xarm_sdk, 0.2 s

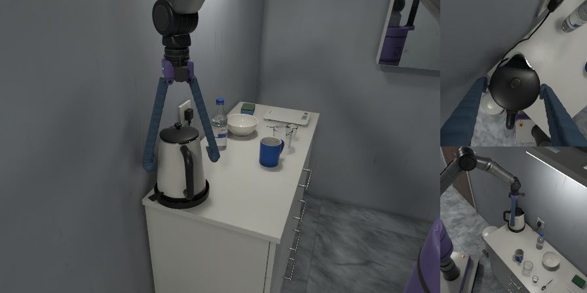R 328 -710 134, 0 0 -100, -100 9 0, 175. Camera 559 97 630, -36 -81 -47, -92 40 2
arm.set_servo_cartesian([327.8, -709.7, 133.6, -179.9, 0.2, -95.4])
arm.set_gripper_position(781)

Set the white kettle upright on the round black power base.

arm.set_servo_cartesian([328.2, -709.8, 181.3, -180.1, 0.4, -95.4])
